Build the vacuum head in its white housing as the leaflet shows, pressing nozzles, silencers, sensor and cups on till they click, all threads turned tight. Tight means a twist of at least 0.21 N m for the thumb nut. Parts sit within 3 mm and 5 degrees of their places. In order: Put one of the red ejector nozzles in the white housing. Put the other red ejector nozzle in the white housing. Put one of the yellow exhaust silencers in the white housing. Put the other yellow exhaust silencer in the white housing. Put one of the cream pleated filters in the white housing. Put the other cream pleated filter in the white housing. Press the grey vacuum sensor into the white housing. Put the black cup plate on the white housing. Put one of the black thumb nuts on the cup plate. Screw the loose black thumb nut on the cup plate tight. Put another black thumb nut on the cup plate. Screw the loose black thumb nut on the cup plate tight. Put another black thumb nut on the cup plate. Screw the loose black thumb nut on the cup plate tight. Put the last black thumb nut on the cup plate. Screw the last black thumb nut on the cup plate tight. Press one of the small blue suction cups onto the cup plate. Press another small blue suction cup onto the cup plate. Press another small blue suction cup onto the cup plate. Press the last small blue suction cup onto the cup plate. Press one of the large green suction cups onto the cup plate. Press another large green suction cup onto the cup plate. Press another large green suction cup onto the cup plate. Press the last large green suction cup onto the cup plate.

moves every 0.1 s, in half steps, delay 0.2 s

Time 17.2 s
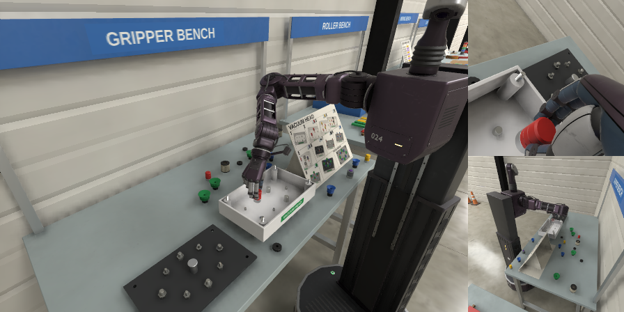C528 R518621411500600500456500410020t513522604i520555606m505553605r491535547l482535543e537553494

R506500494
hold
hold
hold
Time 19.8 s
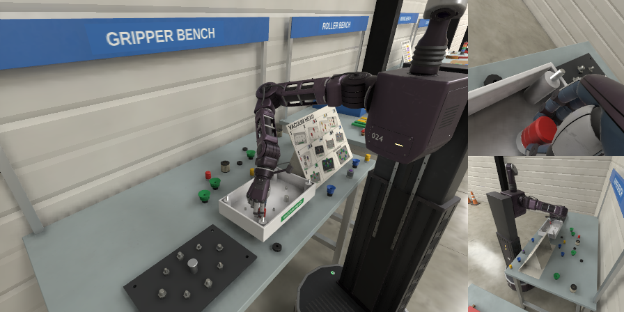C528 R520635407500600500460499408018t513522604i520553605m505552604r491536547l482535543e534560488

Ri496484494
R503510498
R503500498
R503494498
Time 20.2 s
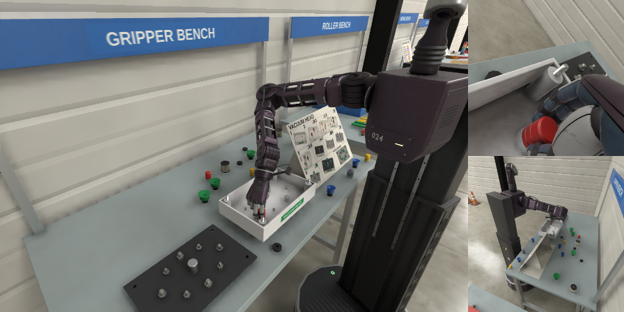C528 R520637408499600500460499408017t511523604i521552605m505552605r491536547l482535543e534561488

R503490498
R503490498
hold
Ri496483493m499483491
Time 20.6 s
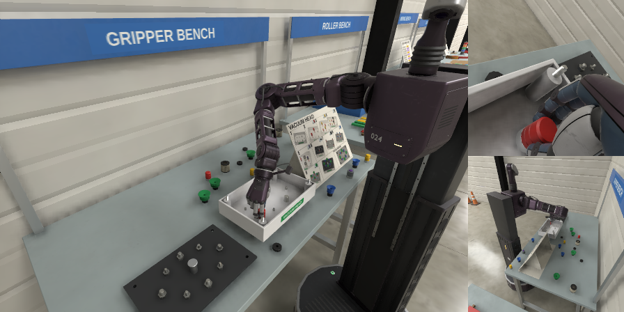C528 R520636408500600500460500408018t511523604i521553605m505553605r491536547l482535543e534561488

hold
hold
Rt502518494i499491497m499491496
R502490499t500501500i501500500m500499500
R500468500t500498500i501502500m500502500
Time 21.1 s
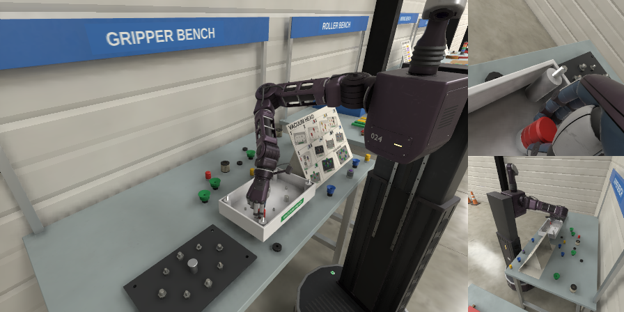C528 R520636408500600500460500408018t511523604i520554605m505553605r491536547l482535543e534561488

R496446508500504500500t500496500i500504500m501504500
R480444532500512500500t501492499i500510499m500511499r500500501l500500501
R465456559500522500500t501488500i499513500m500514500r500499504l500499503
R451470578500530500500t501491500i499510500r500499503
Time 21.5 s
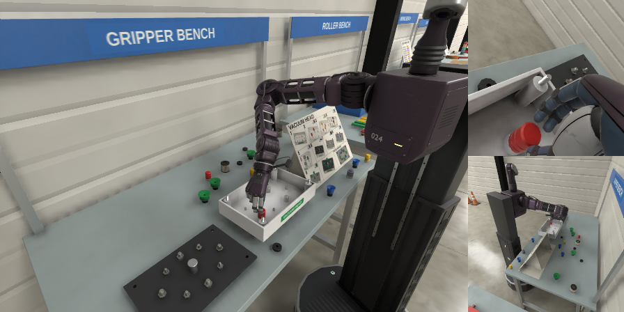C528 R519629409500600500458500409024t511520604i521557605m506556605r491536547l482535543e535558490

R445482587502534499500t501496500r500499505l501499504
R440490590502534499500r500499504l501499503
R439494590500534500500r500499504l501499503
R439498590501534502500r500500502
